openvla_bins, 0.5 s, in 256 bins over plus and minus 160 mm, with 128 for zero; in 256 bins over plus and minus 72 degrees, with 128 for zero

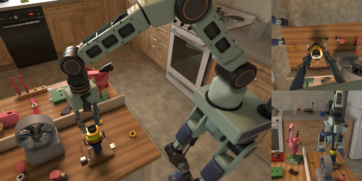R -176 131 702, 1 77 64, -76 42 -49, 46. Base. Camera 761, -1 -76 -65

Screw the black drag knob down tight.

128 127 128 126 47 60 85 128 128 128
